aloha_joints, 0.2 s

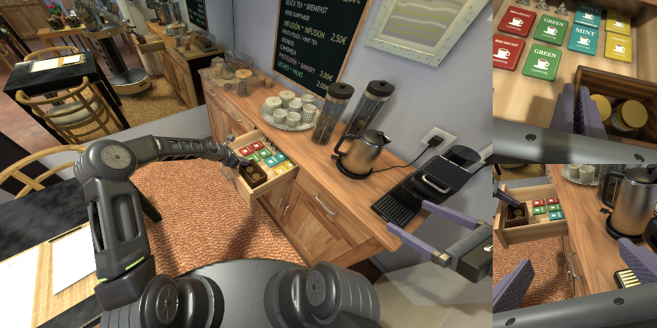R joints 16 -58 -50 128 9 67 79, 208 -443 1069, 83 24 -50, 37 -91 18, 110. L joints 9 49 22 96 2 16 117, 624 -39 832, 33 -59 -73, -87 -49 0, 6. Torso joints 501. Camera 48 -6 1510, 64 -4 -77, -6 -100 0
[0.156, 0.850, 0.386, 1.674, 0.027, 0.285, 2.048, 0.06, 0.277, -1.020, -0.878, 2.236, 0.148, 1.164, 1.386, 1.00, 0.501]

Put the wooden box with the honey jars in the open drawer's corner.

[0.187, 0.902, 0.398, 1.668, 0.016, 0.259, 2.025, 0.00, 0.276, -1.020, -0.882, 2.238, 0.147, 1.162, 1.383, 1.00, 0.502]
